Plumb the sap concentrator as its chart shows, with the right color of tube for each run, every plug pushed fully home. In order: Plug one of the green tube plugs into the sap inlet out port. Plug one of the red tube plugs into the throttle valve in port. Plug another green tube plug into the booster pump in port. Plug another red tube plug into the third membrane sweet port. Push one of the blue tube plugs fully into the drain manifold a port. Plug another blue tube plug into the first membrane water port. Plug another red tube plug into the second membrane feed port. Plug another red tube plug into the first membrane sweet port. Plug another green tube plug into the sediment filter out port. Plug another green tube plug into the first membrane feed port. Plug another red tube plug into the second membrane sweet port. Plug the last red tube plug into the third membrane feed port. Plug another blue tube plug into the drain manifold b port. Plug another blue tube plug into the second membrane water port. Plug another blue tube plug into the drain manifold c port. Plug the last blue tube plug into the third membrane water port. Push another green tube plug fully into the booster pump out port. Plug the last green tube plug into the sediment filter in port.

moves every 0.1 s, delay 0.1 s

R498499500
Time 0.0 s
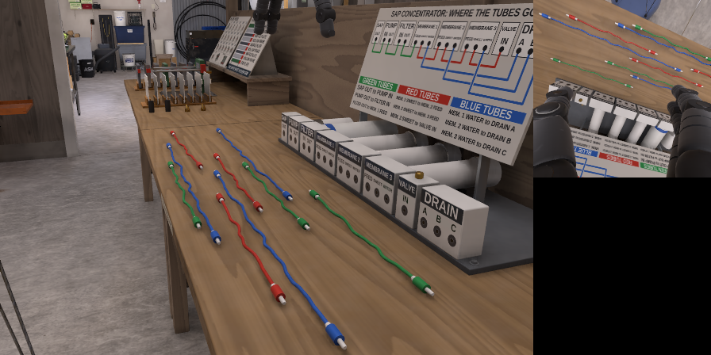C519 R513506478500600500442499582152t500408677i515590678m485590678e521389372

R498499500
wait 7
R498500500t500501500i500499500m500499500
R498506500t500509500i500491500m500491500
R498512501t500512500i500488500m500488500
R499519501t500511499i500489499m500489499
R499522501t500508499i500490499m500490499
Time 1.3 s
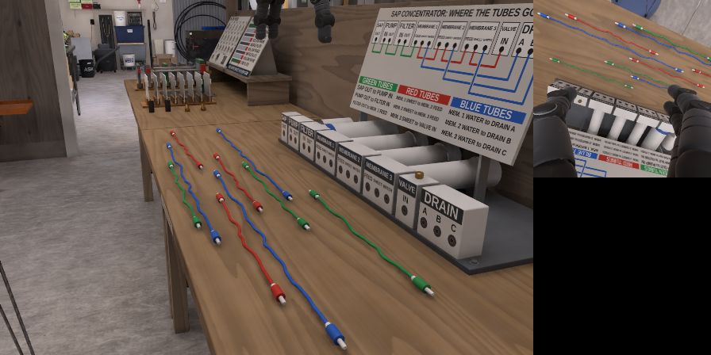C519 R513510478499600500442499582138t500419677i515579679m485579679e523393374

R498519500t500506500i500489500m500489500
R498514500t500506500i500488500m500488500e504507503
R498506500t500506500i500488500m500488500e502503502
Rt500507500i500488500m500488500
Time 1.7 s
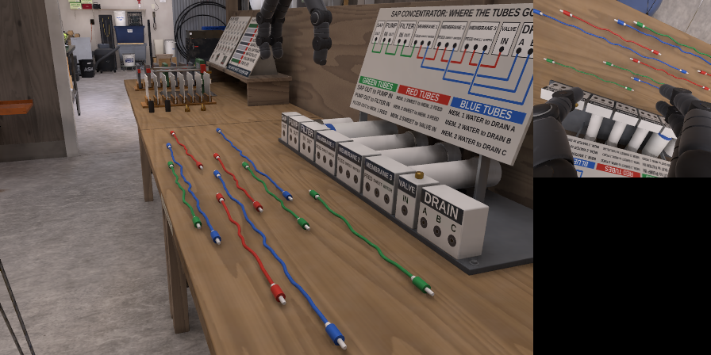C519 R513518478499600500443500582116t500427677i515566678m485566678e525395375

Rt500508500i500488500m500488500
Rt500509500i500488500m500488500
Rt500509500i500488497m500488497
Rt500509500i500488492m500488492
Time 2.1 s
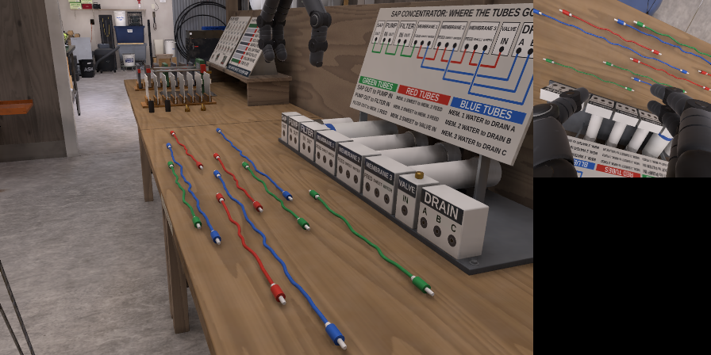C519 R513518478500600500442499582092t500437677i515551678m485551678e525395375

R497498501t500510500i500487486m500487486
Rt500510500i500488486m500488486
Rt500511495i500489490m500489490
R498498500t500512489i500490495m500490495
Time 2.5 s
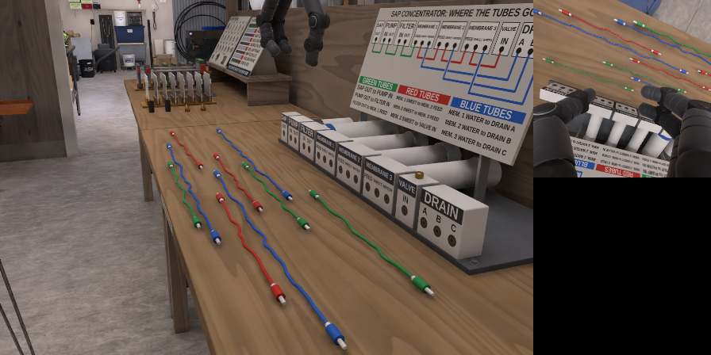C519 R513518478500600500443499582062t500449677i515534663m485534663e525395375

Rt500512485i500493499m500493499
Rt500512487i500495500m500495500
Rt500509492i500495500m500495500
R498500501t500507497i500496500m500496500
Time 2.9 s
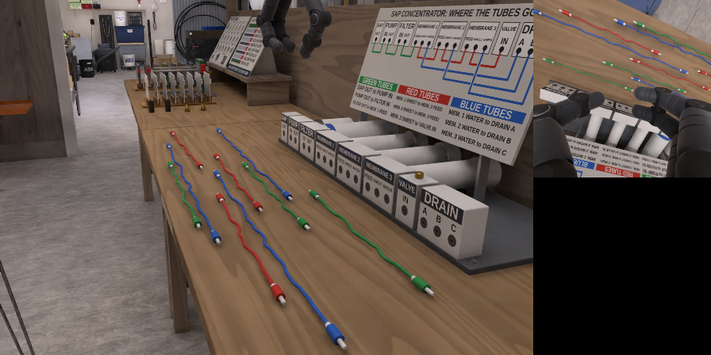C519 R513518478500600500443499582037t500466660i515525660m485525660e525395375

Rt500505499e503500502
Rt500505500e504496503
Rt500503500e505495503
Rt500505499i500497499m500497499e506496503
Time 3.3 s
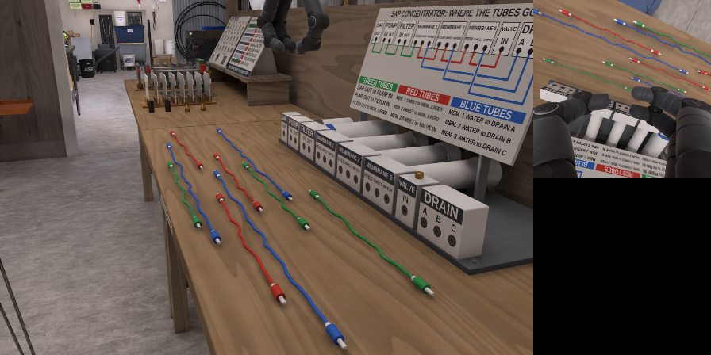C519 R513518479500600500443499582027t500473658i515522660m485522660e526393376

Rt500504500i500499500m500499500e507495503
Rt500504499i500497499m500497499e506494503
R498498500t500501500i500501500m500501500e505495503
Re505498501
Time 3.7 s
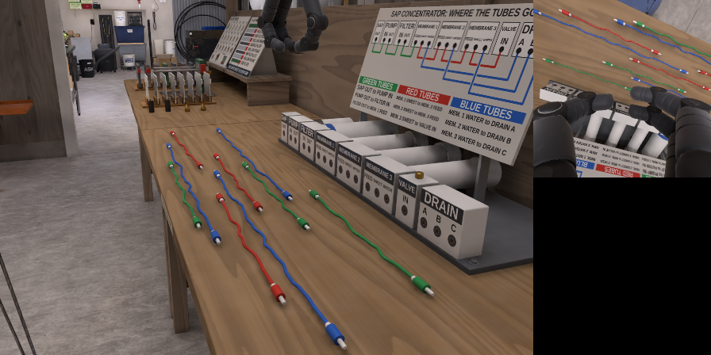C519 R513518478499600500443500582020t500477658i515520660m485520660e528390378

Rt500500501
hold
hold
hold
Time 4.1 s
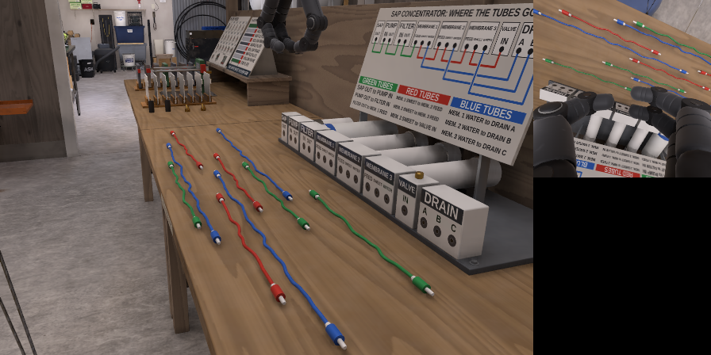C519 R513518478499600500443499582022t500477659i515521660m485521660e528390378

hold
hold
B501504500
B502511500
B503520499
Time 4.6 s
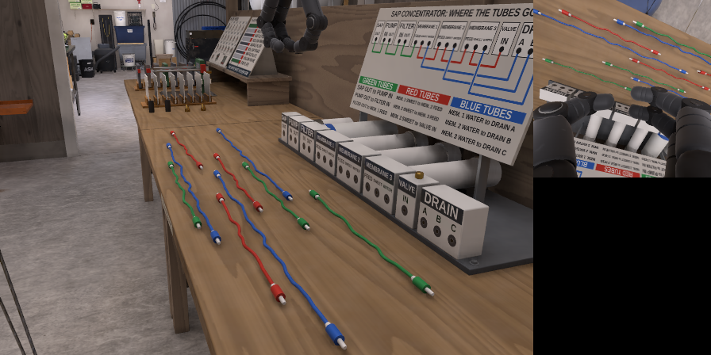C519 R512518479499600501443499582022t500477659i515521660m485521660e527390380

B505529499
B507536499
B508543499
B509550499
